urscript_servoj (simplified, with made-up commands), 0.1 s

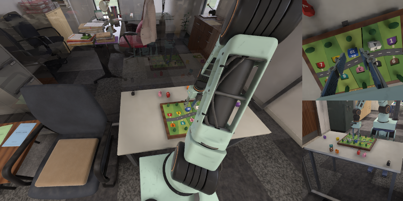R joints 27 28 -2 119 5 30 -33, 416 -206 805, 7 -1 -100, -1 -100 1, 46. Torso joints 280. Base. Camera -4 126 1411, 63 -8 -77, -12 -99 0
servoj([0.4721, 0.4862, -0.0417, 2.0708, 0.0936, 0.5243, -0.5812])
rq_move(170)
set_torso([0.280])
set_base([0.000, 0.000, 0.0000])

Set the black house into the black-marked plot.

servoj([0.4289, 0.4471, -0.0354, 2.0386, 0.0645, 0.6119, -0.5726])
